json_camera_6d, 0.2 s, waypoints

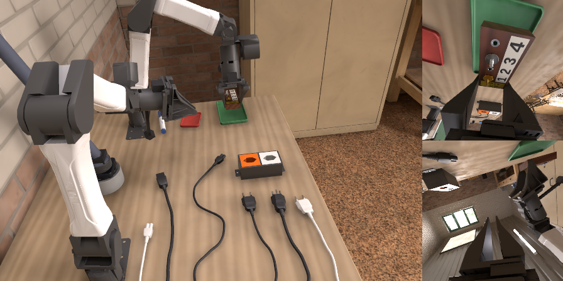R -52 -82 910, 95 -9 30, -29 -63 73, 14. L 72 -124 1109, 11 95 30, 99 -12 1, 49. Camera 617, -8 -80 -59
{"right": {"position": [-0.052, -0.082, 0.910], "rotation": [-0.124, 0.776, 0.619, -0.286, -0.625, 0.726], "gripper": 0.014}, "left": {"position": [0.072, -0.124, 1.109], "rotation": [-0.042, -0.294, 0.955, 0.993, -0.118, 0.007], "gripper": 0.049}}

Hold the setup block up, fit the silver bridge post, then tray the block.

{"right": {"position": [-0.052, -0.082, 0.910], "rotation": [-0.124, 0.775, 0.620, -0.287, -0.626, 0.725], "gripper": 0.014}, "left": {"position": [0.072, -0.124, 1.110], "rotation": [-0.042, -0.294, 0.955, 0.993, -0.118, 0.007], "gripper": 0.039}}
